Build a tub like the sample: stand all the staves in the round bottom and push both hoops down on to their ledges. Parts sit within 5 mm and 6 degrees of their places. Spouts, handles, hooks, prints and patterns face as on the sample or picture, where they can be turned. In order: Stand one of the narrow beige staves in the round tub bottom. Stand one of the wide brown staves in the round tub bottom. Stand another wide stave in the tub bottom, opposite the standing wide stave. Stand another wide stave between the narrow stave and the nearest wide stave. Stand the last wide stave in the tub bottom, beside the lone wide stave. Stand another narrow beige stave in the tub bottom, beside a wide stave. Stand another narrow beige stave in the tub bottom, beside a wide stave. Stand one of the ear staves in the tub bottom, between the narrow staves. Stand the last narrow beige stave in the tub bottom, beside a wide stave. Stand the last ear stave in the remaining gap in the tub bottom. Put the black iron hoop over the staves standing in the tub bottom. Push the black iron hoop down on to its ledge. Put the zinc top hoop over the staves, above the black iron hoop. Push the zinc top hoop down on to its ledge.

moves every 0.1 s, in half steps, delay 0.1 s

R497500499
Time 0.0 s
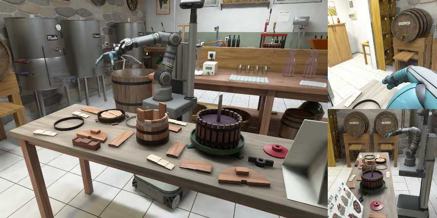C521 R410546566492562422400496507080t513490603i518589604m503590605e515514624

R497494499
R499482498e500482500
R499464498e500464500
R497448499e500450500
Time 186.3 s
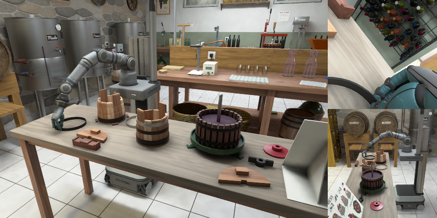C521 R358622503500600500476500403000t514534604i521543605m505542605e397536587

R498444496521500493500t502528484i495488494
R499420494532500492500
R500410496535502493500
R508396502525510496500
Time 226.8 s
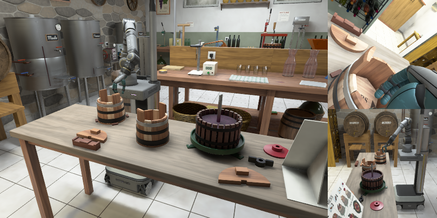C521 R433585552500600500417500444018t514524605i518556606m503556606e438491630

hold
hold
R475496486500506500500
R449494473500512500500
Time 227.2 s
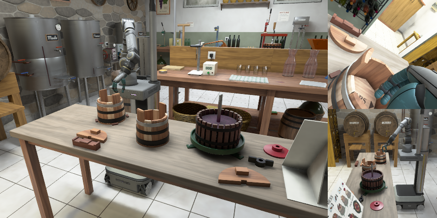C521 R433585552500600500417500444019t513524605i518556606m503556606e437491630

R422500460500518500500
R408506452500520500500
R404512449500520500500
R411514453500520500500
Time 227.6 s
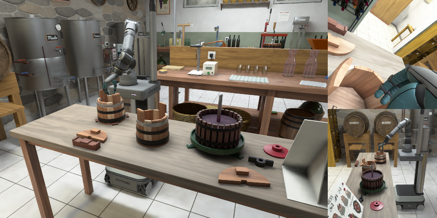C521 R418585544500600500411500454019t513524605i518556606m503556606e444493625

R425518463500516500500
R445520473500512500500
R469522485
R487522493498504501500
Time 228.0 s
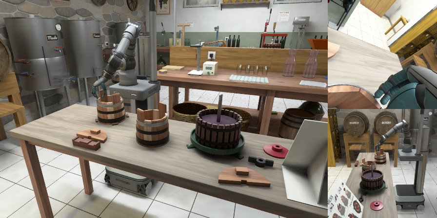C521 R406588537500600501407501462019t513524605i518556606m503556606e448498613

R500518500
R504514503
R504512503
R501512502
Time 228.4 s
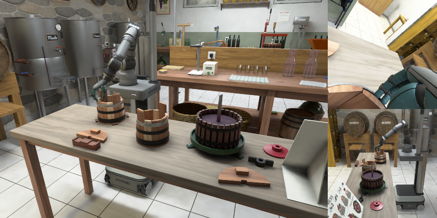C521 R405592537500600500407500464019t513524605i518556606m503555605e450500611

R500514500t500499499i500499499m501501500
R500512500
R500510500m501502501
R497506499i500498500m501504502
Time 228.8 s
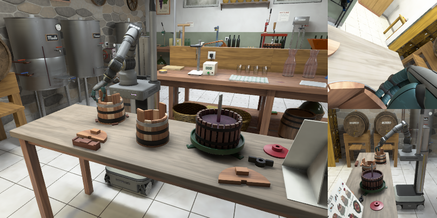C521 R405593537499600500407499464019t513523604i518556605m504554604e451501610

R495500498m500505503
R491488496i499498501m499505503
R491464496i499499501m498505503
R490444499m498506503
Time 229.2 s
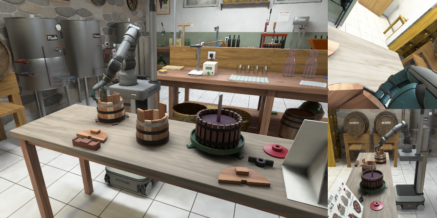C521 R405592537500600500407500464020t513523604i517554605m504557606e450501610

R496452500i500501500m499500500
R496476500m501497499
Rm501496498
hold
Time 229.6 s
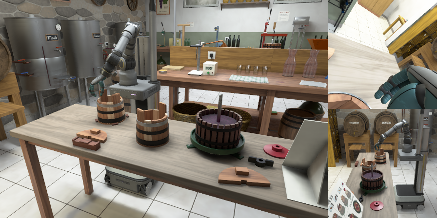C521 R404585537500600500407500463021t513523604i517555606m502558607e447498614

hold
R504492500500514500500
R512486501500530500500
R518484504500542500500
R522488506500544500500
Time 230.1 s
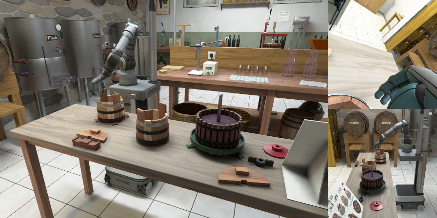C521 R405583537500600500404500471020t513523604i517555606m503556606e448498613

R520490507500544500500
R521492509502544499500
R519494510502546499500
R517496511500546500500
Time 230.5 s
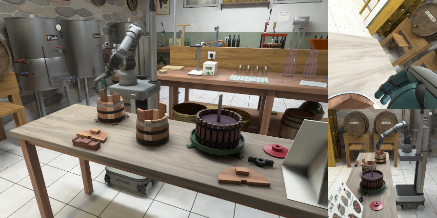C521 R409581538500600500400500500020t513523604i517555606m503556606e452501610

R516496512500544500500
R514496513500544500500
R512496514500544500500
R510498515500544500500
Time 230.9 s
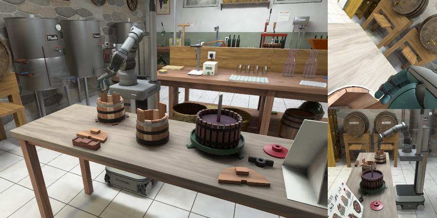C521 R413581540500600500404500529020t513523604i517555606m503556606e455505606

R510498515500544500500
R510498518499544498500
R510500518499546498500
R508500519502546499500
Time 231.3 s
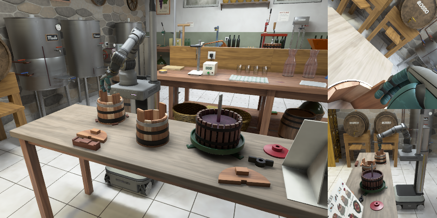C521 R415580543500600499417500555020t513523604i517555606m503556606e456508603

R508502519502544499500
R507500521502544499500
R504502525500544500500
R504504525500544500500
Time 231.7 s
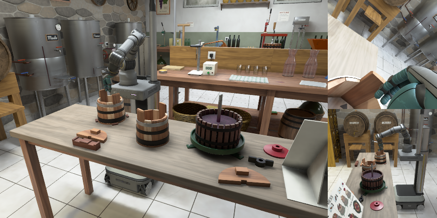C521 R417581546500600500434500575020t513523604i517555606m503556606e456510600

R503506526500544500500
R502506529500544500500e501506493
R501510531500546500500
R499516532500544500500
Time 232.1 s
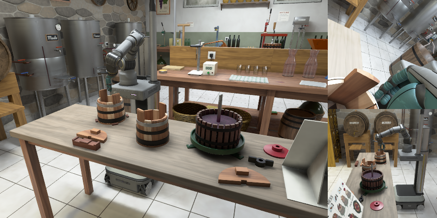C521 R418582551500600500458500591020t513523604i517555606m503556606e455511599

R497526529499540498500
R496534522501532497500
R498536513502520499500
R497532504
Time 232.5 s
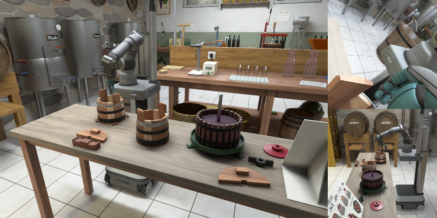C521 R418586557500600499487501599020t513523604i517555606m503556606e455511598

R497524499500502500500
R498518496
R498514496
R501516497i501501500
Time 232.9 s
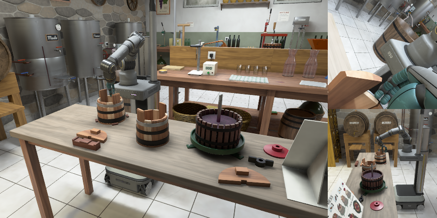C521 R418591557500600500491500600020t513523604i517555606m503556606e455514596

R501518497i501502500
R499514498i502502499
Ri501501499
Rm501499500
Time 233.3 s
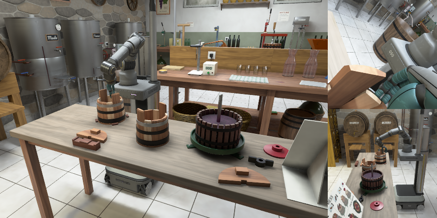C521 R418593557500600500491500600020t513523604i518556605m503556605e455515595

R498506496i499500501m501499501
Ri498499501
Ri497497501m500499502
R497504499
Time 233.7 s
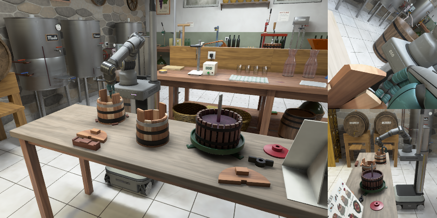C521 R418593557500600500491500600020t513523604i518555605m504556605e455515595

R496498502i499499501m500500503
R497488506i501500500m499501502
R498464508i502502500m499502502
R498444508m499502499
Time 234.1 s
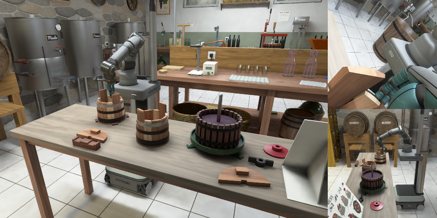C521 R418592558500600500491500600019t513523604i516554606m504555607e455514596

R497450504m500501498
Rm501500498
Rm501499499
hold
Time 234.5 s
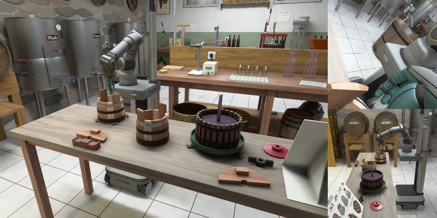C521 R418585559500600500491500600020t513523604i518556606m503556605e454510599

R498500501
R498496501t500497500i502503499m502503500
R502478499501496502500t500491500i502508499m502509500
R507460496502490504500t500486501i502514500m501514500
R525464491507480508500t500483500i501517500m500517500
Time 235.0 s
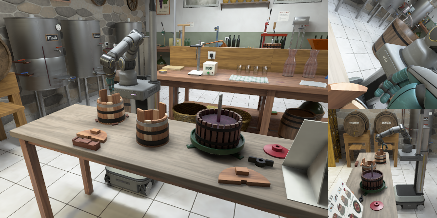C521 R418583559500600500490500599025t513520604i519558605m505559605e454510599

R541480487510470510500t500482500i500518500m500517500
R553494485514462513500i500512500m500512500
R555500484514460513500
R553502485514460513500
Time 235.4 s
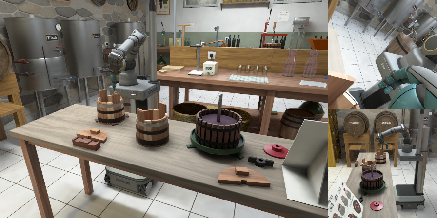C521 R424578557493600505473493596065t513501605i520579605m505578606e458510602

R550504487514462513500
R547504486514462513500
R543504488513460511500
R543506491513460511500
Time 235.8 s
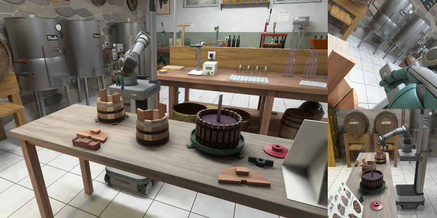C521 R434579554482598511451482585070t513498604i520581606m505580605e465514602

R541506492514460513500
R541506492514462513500
R538506491512462514500
R538506491512462514500
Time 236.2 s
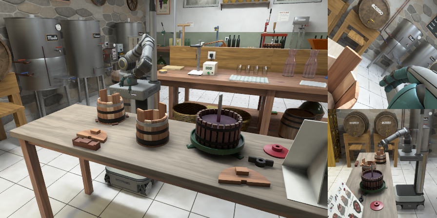C521 R442580553471595513433470568070t513498604i520581606m505580605e471518604

R539506493512460514500
R539508493514460513500
R540508494513460511500
R544508492514462513500
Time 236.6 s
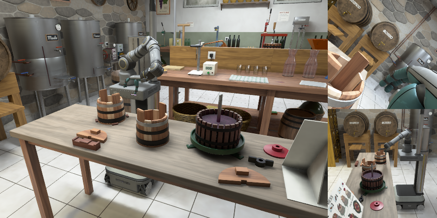C521 R449581551459590512421458546070t513498604i520581606m505580605e476521607

R548510492514462513500
R552510490512462514500
R554510491511464512500
R550508491509470509500
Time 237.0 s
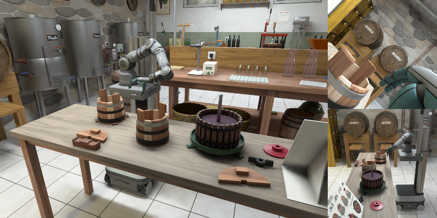C521 R458583550449585508417448521070t513498604i520581606m505580605e480525611

R537506493507480505500
R520504496504490503500
hold
hold
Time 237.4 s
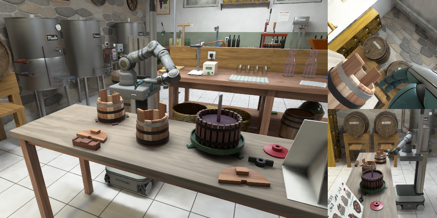C521 R466584548444583504418444506070t513498604i520581606m505580605e483528612

hold
hold
hold
hold
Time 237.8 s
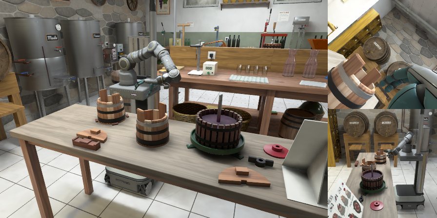C521 R466584548444583504418444506070t513498604i520581606m505580605e483528612

hold
hold
hold
hold
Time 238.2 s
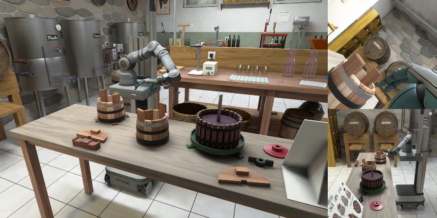C521 R466584548444583504418444506070t513498604i520581606m505580605e483528612

done
